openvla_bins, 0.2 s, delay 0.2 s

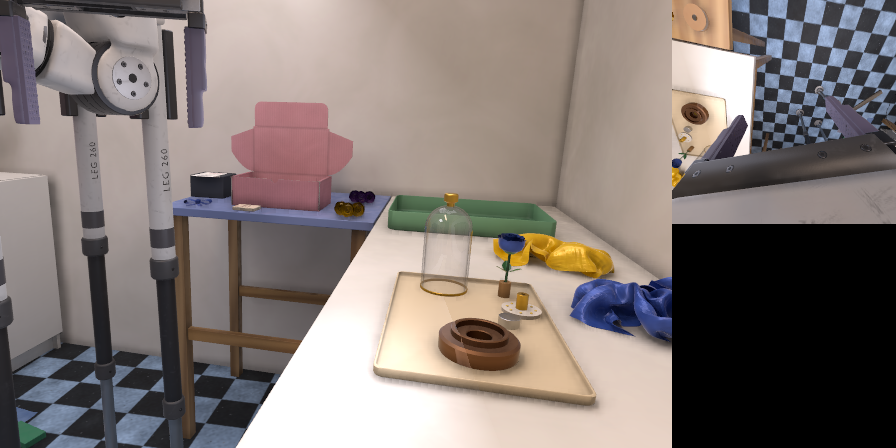R -172 -88 361, -2 98 21, -98 2 -21, 110. Camera 263, 3 -98 -21

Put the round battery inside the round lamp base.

141 133 136 125 120 123 162
